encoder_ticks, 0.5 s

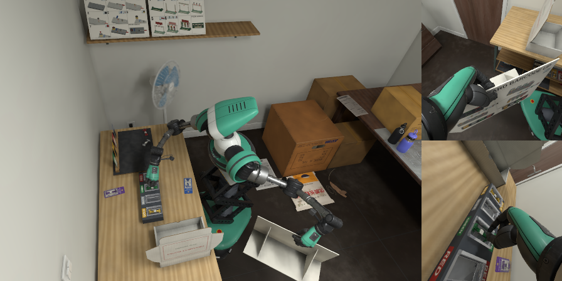R joints 50 43 -46 114 58 -66 -27, 512 -81 81, 33 -10 -94, 29 96 0, 0, tips 15 41 122, 16 55 124, 6 43 69, -10 40 62, -21 40 56. L joints -60 33 111 82 102 -115 -15, -16 625 227, 4 -56 -83, -83 -47 28, 0, tips 15 -39 124, 20 -52 126, 4 -52 125, -13 -50 122, -27 -49 109. Torso joints 225. Base. Camera 752 961 1553, -37 -60 -71, -88 46 7
2613,2532,1525,3342,2702,1293,1744,0,15,41,122,16,55,124,6,43,69,-10,40,62,-21,40,56,1367,2419,3316,2984,3206,745,1883,0,15,-39,124,20,-52,126,4,-52,125,-13,-50,122,-27,-49,109,225,0,0,2048

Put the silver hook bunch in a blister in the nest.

2550,2660,1681,3387,2700,1315,1989,9,15,28,124,15,66,125,6,43,74,-10,40,66,-21,39,59,1366,2420,3317,2983,3206,744,1884,0,18,-67,111,19,-32,116,4,-49,124,-12,-47,120,-27,-49,109,225,0,0,2048
